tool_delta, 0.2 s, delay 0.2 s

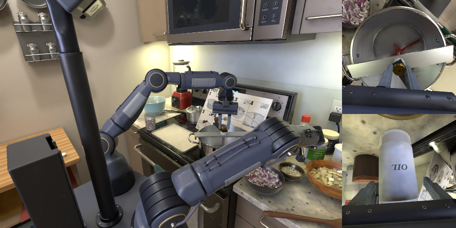R 514 485 795, 2 56 83, -100 0 2, 110. L 238 405 811, 0 100 0, -94 0 35, 27. Base. Camera 585, -2 37 93, 100 5 0

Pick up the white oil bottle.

R500500500 L500500506500500596473 B500500500
